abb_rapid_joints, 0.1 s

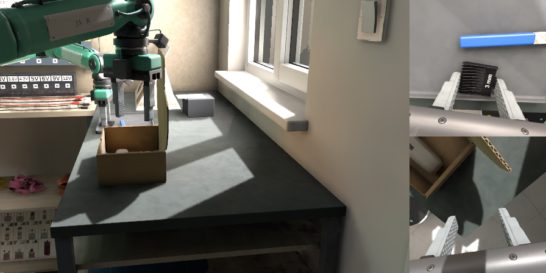R joints 110 48 -95 87 103 -100 -16, 632 -313 197, 0 1 -100, 83 -56 -1, 60. L joints 102 62 -106 113 92 -82 43, 527 325 19, 1 0 -100, -13 -99 0, 50. Torso joints 483. Base. Camera 635 -1148 394, 17 94 -29, 99 -17 1
T_ROB_R: MoveAbsJ [110.0,47.9,-95.3,87.3,103.2,-99.8,-15.8], vmax, fine, tool0;
T_ROB_R: g_MoveTo 60.4;
T_ROB_L: MoveAbsJ [101.7,61.9,-106.5,113.1,92.1,-81.9,42.7], vmax, fine, tool0;
T_ROB_L: g_MoveTo 50.2;
Set_torso [482.6];
Set_base [0.0,0.0,0.0];

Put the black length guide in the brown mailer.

T_ROB_L: MoveAbsJ [102.6,62.0,-105.7,113.3,93.1,-83.2,42.6], vmax, fine, tool0;
T_ROB_L: g_MoveTo 47.5;
Set_base [-0.1,0.0,0.0];
